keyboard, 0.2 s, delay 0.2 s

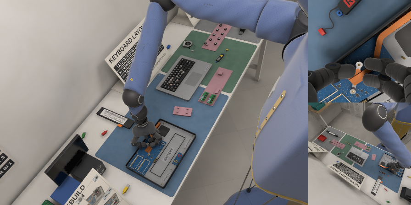R -208 1214 733, -1 100 -4, 96 2 26, 13, tips 0 -19 159, 15 17 161, -15 16 160. Base. Camera 1239, -11 77 63, 99 14 0

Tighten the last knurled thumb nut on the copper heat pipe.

> d2 w2 i1 q22 l1 x1
